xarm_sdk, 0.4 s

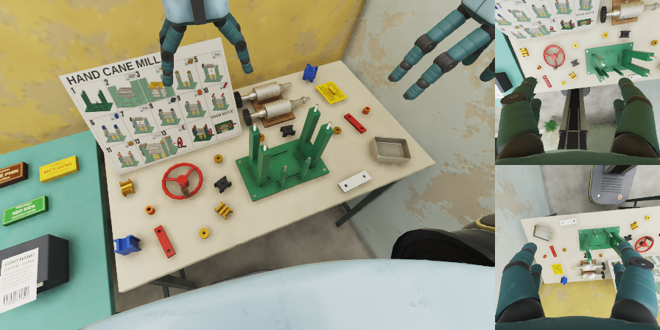R 326 -359 425, 2 1 -100, -6 100 1, 112, tips 19 -66 131, 19 66 131, -19 66 131, -19 -66 131. L 462 -29 397, 0 0 -100, 0 -100 0, 112, tips 19 66 131, 19 -66 131, -19 -66 131, -19 66 131. Base. Camera 118 -17 651, 48 -12 -87, -23 -97 0
right.set_servo_cartesian([326.0, -359.4, 425.4, 179.3, 1.3, -176.3])
right.set_gripper_position(850)
right.move_thumb(18.6, -65.8, 131.2)
right.move_index(18.6, 65.7, 131.2)
right.move_middle(-18.6, 65.7, 131.2)
right.move_ring(-18.6, -65.7, 131.2)
left.set_servo_cartesian([461.5, -29.1, 397.3, -179.9, 0.1, 0.0])
left.set_gripper_position(850)
left.move_thumb(18.5, 66.1, 131.0)
left.move_index(18.6, -66.1, 131.0)
left.move_middle(-18.6, -66.1, 131.0)
left.move_ring(-18.6, 66.1, 131.0)
base.move(0.0, 0.0, 0.0)

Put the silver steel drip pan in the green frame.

right.set_servo_cartesian([341.6, -419.8, 424.5, 179.3, 7.2, -153.2])
left.set_servo_cartesian([461.5, -29.4, 397.6, -179.9, 0.1, 0.0])
